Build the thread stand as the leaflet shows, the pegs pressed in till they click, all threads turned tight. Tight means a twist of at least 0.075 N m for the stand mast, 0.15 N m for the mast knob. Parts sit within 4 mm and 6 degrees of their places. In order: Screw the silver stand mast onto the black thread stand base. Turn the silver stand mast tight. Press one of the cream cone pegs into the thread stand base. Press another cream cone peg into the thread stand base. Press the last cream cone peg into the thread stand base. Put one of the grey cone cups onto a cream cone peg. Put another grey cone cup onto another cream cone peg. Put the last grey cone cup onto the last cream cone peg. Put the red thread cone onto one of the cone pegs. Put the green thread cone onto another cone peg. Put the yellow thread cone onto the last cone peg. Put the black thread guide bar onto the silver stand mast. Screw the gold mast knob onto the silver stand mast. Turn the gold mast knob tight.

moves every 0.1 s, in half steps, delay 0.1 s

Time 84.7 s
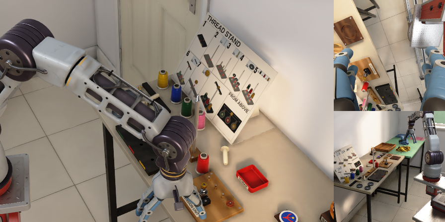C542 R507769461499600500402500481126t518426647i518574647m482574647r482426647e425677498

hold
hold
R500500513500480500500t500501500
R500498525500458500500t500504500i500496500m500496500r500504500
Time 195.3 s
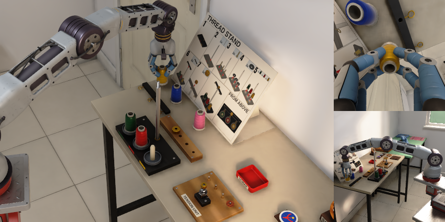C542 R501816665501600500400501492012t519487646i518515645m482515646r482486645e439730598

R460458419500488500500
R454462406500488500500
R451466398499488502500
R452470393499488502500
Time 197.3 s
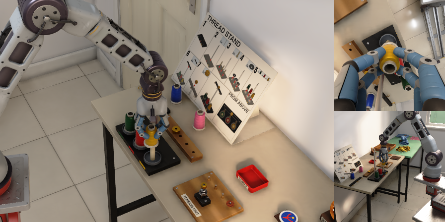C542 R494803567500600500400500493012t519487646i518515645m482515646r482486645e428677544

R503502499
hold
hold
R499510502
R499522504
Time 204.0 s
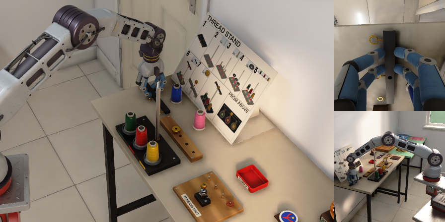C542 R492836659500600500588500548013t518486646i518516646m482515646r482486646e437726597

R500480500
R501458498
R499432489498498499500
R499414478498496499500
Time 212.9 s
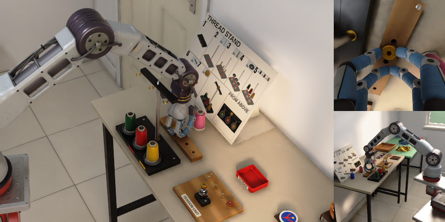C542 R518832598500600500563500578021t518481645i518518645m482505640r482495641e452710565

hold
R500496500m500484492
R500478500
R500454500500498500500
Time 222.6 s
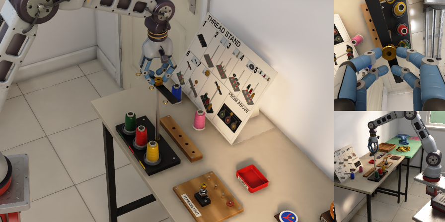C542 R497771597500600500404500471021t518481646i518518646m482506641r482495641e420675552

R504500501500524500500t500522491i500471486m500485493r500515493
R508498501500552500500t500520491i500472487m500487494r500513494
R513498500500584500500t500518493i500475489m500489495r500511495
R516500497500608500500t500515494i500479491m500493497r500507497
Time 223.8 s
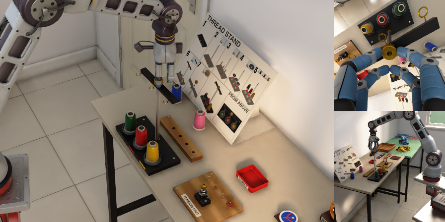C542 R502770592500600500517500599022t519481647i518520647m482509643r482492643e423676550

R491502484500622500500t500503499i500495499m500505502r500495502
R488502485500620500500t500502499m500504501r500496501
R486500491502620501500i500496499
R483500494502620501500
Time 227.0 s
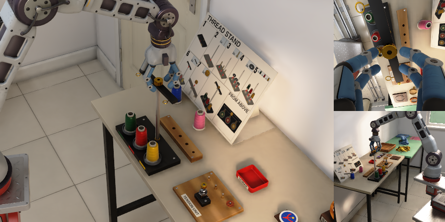C542 R500770588500600500591500541036t518474647i518526647m482526646r482474646e421674549

R511500517500380500500
R507500517500380500500
R502500518500380500500
R498500518498380499500
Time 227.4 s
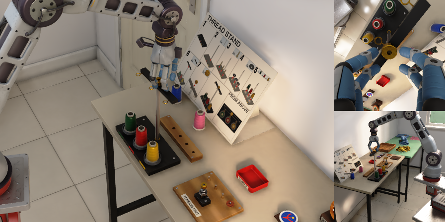C542 R503770592500600500513500599036t518474647i518526647m482527646r482474646e423676551

R496500518498380499500
R492498516500380500500
R489500513500380500500
R486500510500380500500t500502500i500498500m500499500r500501500
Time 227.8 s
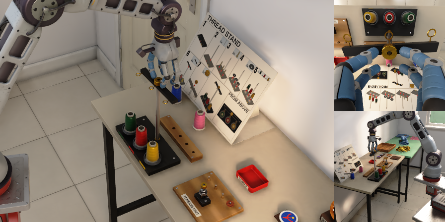C542 R501770596500600500431500572036t518474647i518526647m482527646r482474646e423677552

R483502507500380500500t500505500i500495500m500495500r500504500
R482504504500382500500t500505500i500495500
R485502501500404500500t500505500i500495500m500495500r500504500
R490500499500432500500t500504500i500496500m500495500r500504500
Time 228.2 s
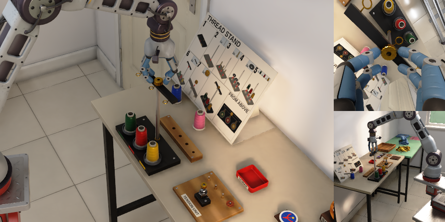C542 R498771597500600500400500494028t518478647i518522647m482523646r482477646e421675552

R494500498500462500500t500501500i500497500r500504500
Rt500508497i500488496m500490497r500511497
Rt500517493i500477490m500479491r500521491
Rt500524489i500469484m500472485r500528486
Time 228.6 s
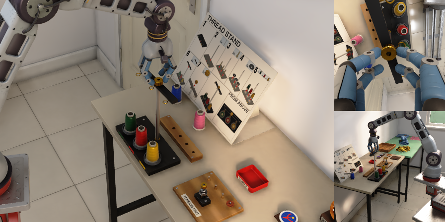C542 R497771597500600500405500470023t518480647i518519646m482515645r482485645e420675552

R502498501501506498500t500522490i500471485m500480489r500520490
R504498501500526500500t500522491i500471487m500486494r500513494
R508498503500552500500t500520492i500473488m500489495r500511495
R513498500500582500500t500518493i500475489m500491496r500509496
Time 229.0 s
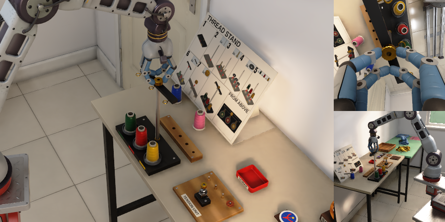C542 R497771597500600500402500478021t518481646i518518646m482505641r482494641e420675552

R516498497500606500500t500516494i500478491m500494497r500506497
R516500495500618500500t500513495i500482493m500497499r500503499
R516498491500620500500t500511496i500484494m500500501r500500501
R513498487500620500500t500510497i500486495m500501501r500499501
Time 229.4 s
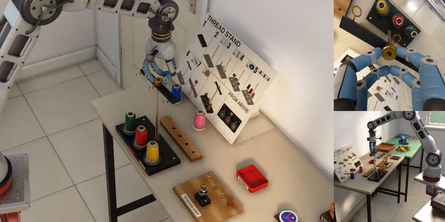C542 R501771596500600500418500558021t518481646i518519646m482506642r482493642e423677552

R510500484500622500500t500509497i500487496m500502501r500498501
R506500483502622501500t500508498i500489497m500503501r500497501
R502498482502620501500t500506498i500491498m500505502r500495502
R498500480500620500500t500505499i500493498m500506502r500494502
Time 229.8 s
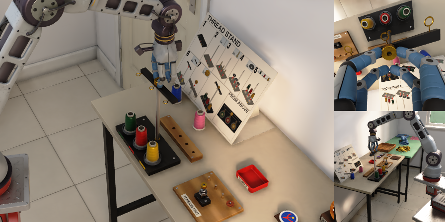C542 R502771593500600500495500600022t518481647i518519647m482508643r482491643e423676551

R495500484499620502500t500504499i500494498m500506502r500494502
R491500484502620501500t500503499
R488500485500620500500i500495498m500503501r500497501
R485500488500622500500t500504499i500494498m500501500r500499500
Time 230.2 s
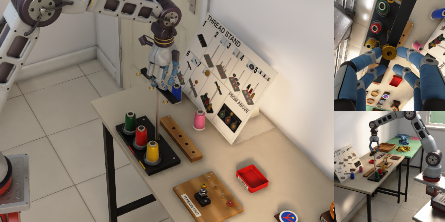C542 R501771589500600500575499567023t518481647i518520647m482515645r482485645e421675549

R483500494500622500500t500506498i500489497m500497499r500503499
R482500498502620501500t500510497i500485495m500492497r500508497
R483500500502620501500t500511496i500483494m500490496r500510496
R484500505502620501500t500510497i500485495m500494498r500506498
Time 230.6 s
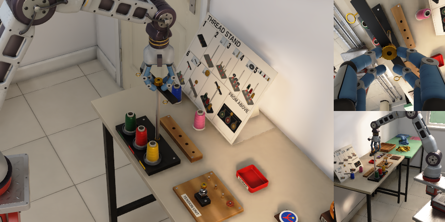C542 R497771588500600500599500483022t518481647i518519647m482511644r482489644e419673548

R484500509499620502500t500508497i500489496m500501500r500499500
R487498513499620502500t500506498i500491497m500505502r500495502
R490500516500620500500t500505498i500493498m500506502r500494502
R492500516500622500500i500494498m500506502r500494502
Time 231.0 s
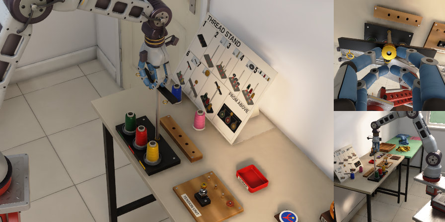C542 R494771590500600500549500413023t518480647i518519647m482510643r482489643e417672549

R496500518502622501500t500505499i500495499
R502500518502620501500t500508498i500491497m500499500r500501500
R505498516500616500500t500507498m500496499r500504499
R506500513500596500500t500502499i500497499m500498499r500502499
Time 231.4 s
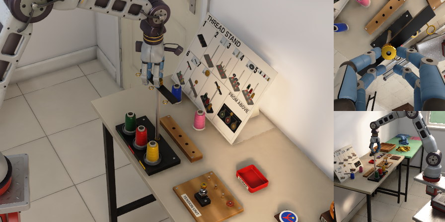C542 R494771594500600500462500407023t518480647i518519647m482513645r482486645e418673551

R506500508500566500500t500499500i500501500m500501500r500499500
R501498503500514500500t500499500m500503501r500497501
R496496494500462500500t500499500i500501500m500503501r500497501
R494496487500418500500t500499500i500501500m500503501r500497501
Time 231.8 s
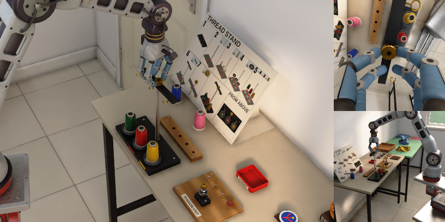C542 R495771596500600500432500426026t518479647i518521647m482513644r482487644e419674551

R494500485500392500500t500497500i500503500m500504500r500496500
R496500482500382500500t500494500i500506500m500509501r500492501
R500500481500380500500t500496499m500509501r500491501
R506500483499380497500m500508501
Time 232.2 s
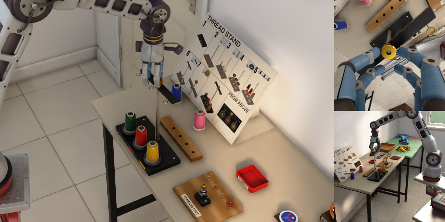C542 R494771593500600500498500400032t518475647i518523647m482518645r482482645e417673549

R507500486499380497500m500505501r500495501
R511500487500378500500
R515500488499378502500
R518500491498380499500m500501500
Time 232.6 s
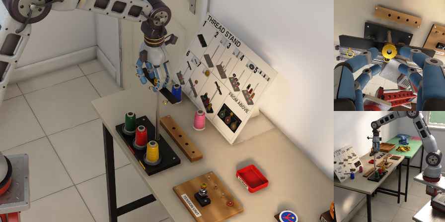C542 R496771589500600500584500446037t518473646i518527647m482526646r482474646e418673548

R518500496500380500500
R516500501500380500500
R518500504500380500500
R516500508498380499500
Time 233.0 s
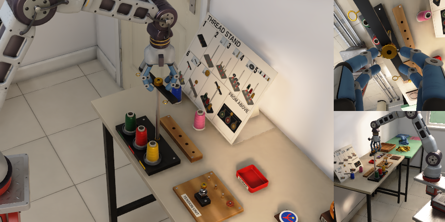C542 R499770588500600500595500531037t518473646i518527647m482526646r482474646e421674549

R515502512498380499500
R509500516501380498500
R507500517500378500500
R504500518500378500500
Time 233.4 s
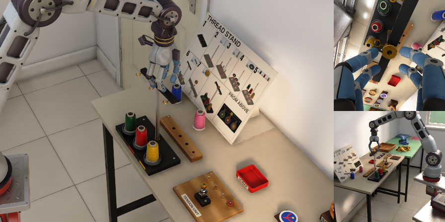C542 R502771591500600500535500594037t518473646i518527647m482526646r482474646e423676550

R500500519500380500500
R494500517500380500500
R492500516498380499500
R489500513498380499500
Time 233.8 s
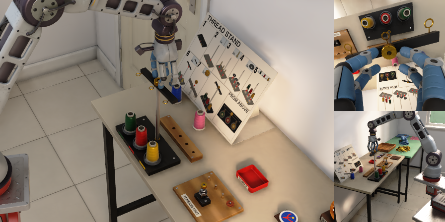C542 R502771595500600500448500586037t518473646i518527647m482526646r482474646e423677552

R485500512500380500500t500501500i500497499m500499500r500501500
R483500507500380500500t500505500i500494499m500495500r500505500
R482502502500384500500i500494500
R485502501500404500500t500505500m500495500r500505500
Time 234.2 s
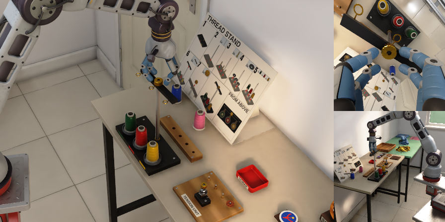C542 R499771597500600500401500513031t518476646i518523646m482524646r482476646e421676553

R489502501500430500500t500505500i500496500m500495500r500505500
R494500498500462500500t500503499i500495499m500495499r500505499
Rt500511496i500484494m500485494r500515494
R500500500t500519492i500473488m500475488r500525488
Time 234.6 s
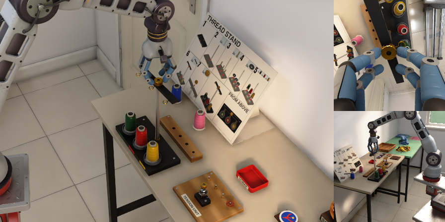C542 R497771597500600500405500470024t518479647i518520647m482518646r482483646e420675552

Rt500522490i500470485m500474487r500526487
R502500501500504500500t500524490i500469485m500482491r500518491
R504500501500526500500t500523490m500484492r500516492
R508498501500552500500t500522491i500470486m500485493r500515493
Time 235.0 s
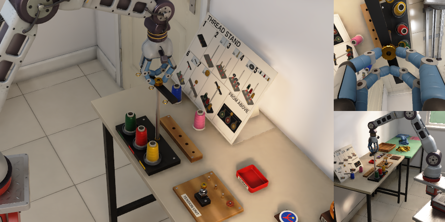C542 R497771597500600500404500471021t518481646i518518646m482505641r482495641e420675552

R513498500500584500500t500519492i500473487m500488494r500512494
R516500497500608500500t500517493i500475489m500490495r500510495
R517500493500618500500t500515494i500478491m500493497r500507497
R516498491500620500500t500513495i500481492m500495498r500505498
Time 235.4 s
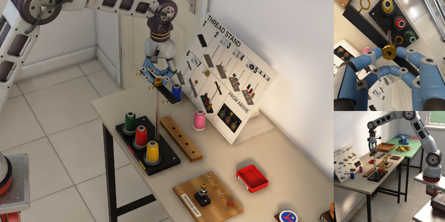C542 R500771597500600500408500539021t518481646i518518646m482506641r482495641e423677553

R513498487500620500500t500512496i500482493m500496499r500504499
R510500484500620500500i500483494m500497499r500503499
R506500483502620501500t500511496i500484494m500498499r500502499
R502500482502620501500t500509497i500487496m500500501r500499500
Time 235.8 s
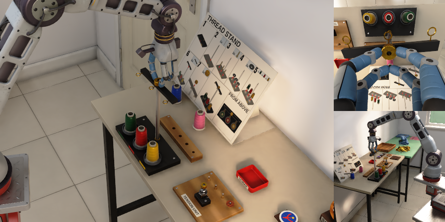C542 R502771594500600500472500596022t518481646i518519646m482507642r482494642e424677551

R498500480500620500500t500508498i500489497m500502501r500498501
R494500481500620500500t500507498i500490497m500503501r500497501
R491500484500622500500t500506498i500491497m500504501r500497501
R487500487500622500500t500504499i500492498m500505502r500496502
